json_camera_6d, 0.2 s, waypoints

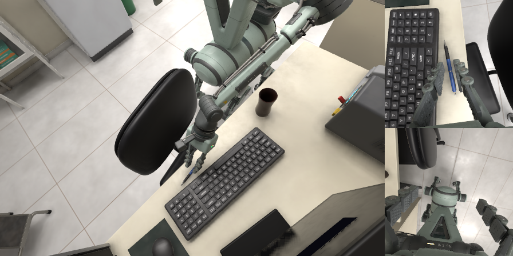R -139 -385 571, 14 42 90, -70 -60 39, 116. L 1 128 675, -19 73 66, -77 -53 36, 22. Camera 707, -14 -41 -90
{"right": {"position": [-0.139, -0.385, 0.571], "rotation": [-0.701, 0.683, -0.207, -0.700, -0.601, 0.385], "gripper": 0.116}, "left": {"position": [0.001, 0.128, 0.675], "rotation": [-0.614, 0.437, -0.657, -0.767, -0.528, 0.365], "gripper": 0.022}}

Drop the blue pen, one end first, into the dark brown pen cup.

{"right": {"position": [-0.139, -0.385, 0.571], "rotation": [-0.701, 0.683, -0.207, -0.700, -0.601, 0.385], "gripper": 0.116}, "left": {"position": [0.002, 0.130, 0.680], "rotation": [-0.614, 0.432, -0.660, -0.765, -0.530, 0.366], "gripper": 0.022}}
